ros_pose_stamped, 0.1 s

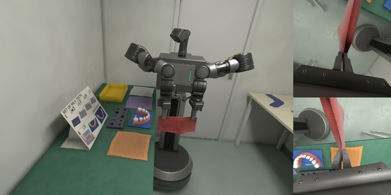R 518 -88 1030, 0 0 -100, 98 21 0, 6. L 479 94 1030, 0 -1 -100, -98 -21 0, 5. Base. Camera 1448 -88 1588, -90 -11 -43, -15 99 6
right_pose: {position: {x: 0.5178, y: -0.0885, z: 1.0302}, orientation: {x: -0.627, y: -0.779, z: 0.000, w: 0.002}}
right_gripper: {position: 0.0061}
left_pose: {position: {x: 0.4793, y: 0.0939, z: 1.0297}, orientation: {x: 0.777, y: -0.629, z: 0.001, w: 0.002}}
left_gripper: {position: 0.0055}
base: {forward: 0.0000, left: 0.0000, turn_left: 0.000}

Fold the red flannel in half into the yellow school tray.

right_pose: {position: {x: 0.5174, y: -0.0907, z: 1.0303}, orientation: {x: -0.628, y: -0.778, z: 0.000, w: 0.000}}
right_gripper: {position: 0.0043}
left_pose: {position: {x: 0.4781, y: 0.0942, z: 1.0302}, orientation: {x: 0.777, y: -0.630, z: -0.001, w: 0.000}}
left_gripper: {position: 0.0000}
base: {forward: 0.0004, left: 0.0000, turn_left: -0.075}
